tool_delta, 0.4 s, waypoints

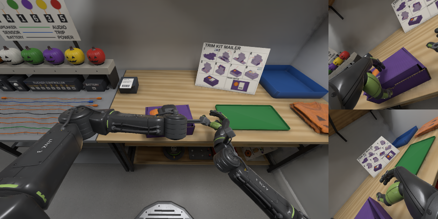R 210 448 392, -47 19 86, 88 -1 48, 30, tips 16 24 124, 24 70 125, 6 70 126, -10 40 66, -22 39 59. L 28 455 365, -3 97 25, 11 25 -96, 65, tips 15 -7 124, 24 -87 125, 6 -87 126, -9 -41 66, -21 -39 59. Base. Head 0 46. Camera 574, 0 72 69, 100 0 0

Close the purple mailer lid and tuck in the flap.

R500500500500500500501t500500500i500500500m500501500r500500500l500500499 L499519527500501503500t500500500i500500500m500500500r500500500l500500500 B500500500 E500500
